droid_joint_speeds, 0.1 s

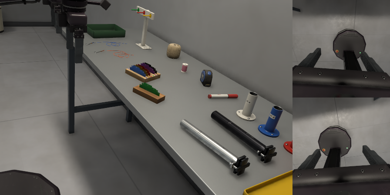R joints -26 11 -22 128 -2 -100 27, 281 -125 206, 0 0 -100, 0 -100 0, 110. L joints -32 -4 -5 131 -38 -100 39, 274 146 211, 2 0 -100, -1 -100 0, 105. Torso joints 946. Camera 113 -903 488, 43 77 -46, 90 -42 13

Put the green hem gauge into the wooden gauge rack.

[0.01, -0.01, 0.00, 0.00, 0.00, -0.02, -0.01, 0.00, 0.51, 0.53, -0.48, -0.34, -0.11, 0.24, 0.43, 0.41, 0.000]
